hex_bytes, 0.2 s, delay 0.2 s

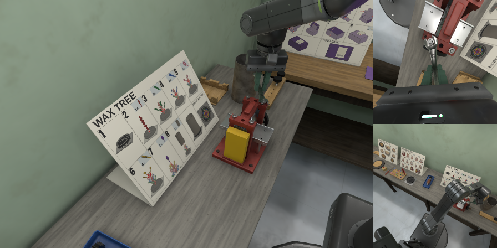R 221 446 627, 0 100 0, -100 0 8, 13. Camera 626, -3 69 72, 100 5 0

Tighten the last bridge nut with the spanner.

8067847FA8067FC9D5FFF
